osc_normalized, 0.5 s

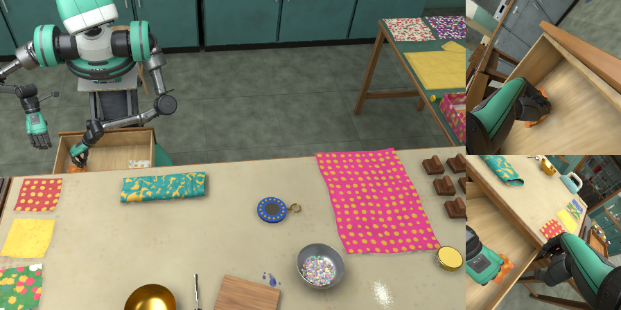R 446 -203 943, 0 0 -100, 97 26 0, 32, tips 15 23 124, 21 70 126, 4 71 125, -13 72 122, -28 73 109. L 380 -121 724, 16 0 -99, 1 100 0, 0, tips 15 -40 125, 22 -50 126, 3 -50 126, -13 -47 122, -28 -49 110. Base. Camera 1759 421 2270, -66 8 -75, 10 99 1

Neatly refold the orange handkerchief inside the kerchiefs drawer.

[0.000, 0.000, 0.000, 0.000, 0.000, 0.000, 0.33, 0.000, 0.000, 0.000, 0.000, 0.000, 0.000, 0.000, 0.000, 0.000, 0.000, 0.000, 0.000, 0.000, 0.000, 0.000, 0.024, 0.008, 0.162, 0.001, 0.056, 0.041, 1.00, 0.000, 0.000, 0.000, 0.000, 0.000, 0.000, 0.000, 0.000, 0.000, 0.000, 0.000, 0.000, 0.000, 0.000, 0.000, 0.000, 0.000, 0.000]
